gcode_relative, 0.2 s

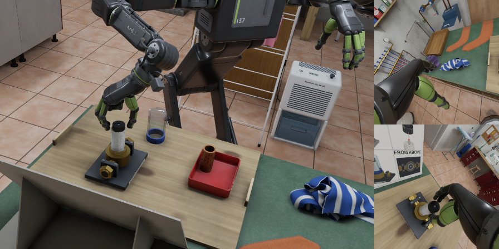R 396 -580 163, 2 2 -100, -29 -96 -3, 42, tips 15 18 124, 24 75 125, 6 75 125, -10 40 63, -22 40 57. L 505 -11 363, 0 0 -100, -100 0 0, 96, tips 15 12 123, 21 -106 124, 4 -106 125, -13 -107 122, -28 -104 102. Base. Camera 1204 -846 777, -71 41 -57, 42 90 12

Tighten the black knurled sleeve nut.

T1 G91 G1 X0.4 Y1.0 Z0.0 A-0.5 B-0.8 C25.3 S42.3
T1 M100 (ring) 0.0 -0.8 1.2
T2 G91 G1 X-0.3 Y0.0 Z0.1
